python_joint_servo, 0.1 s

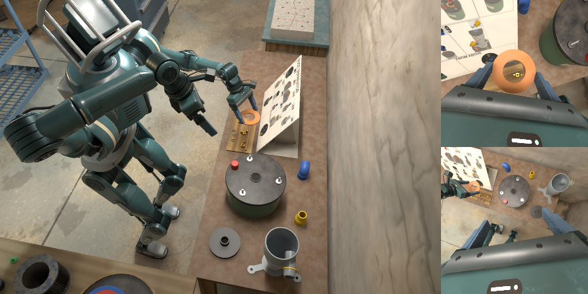R joints -15 141 50 108 -45 68 21, 408 -147 555, 38 22 -90, 51 -86 0, 110. L joints 24 45 -25 115 -132 80 10, 490 232 194, 47 -23 -85, -45 -89 -1, 88. Torso joints 416. Base. Camera 582 -741 1198, -14 60 -78, 98 20 -1
right.servo_j([-0.255, 2.456, 0.867, 1.893, -0.789, 1.190, 0.361])
right.gripper.move(0.110)
left.servo_j([0.421, 0.781, -0.438, 2.014, -2.308, 1.405, 0.183])
left.gripper.move(0.088)
torso.move(0.416)
base.move(0.000, 0.000, 0.000)

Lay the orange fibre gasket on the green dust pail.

left.servo_j([0.522, 0.662, -0.522, 1.992, -2.365, 1.472, 0.217])
left.gripper.move(0.083)
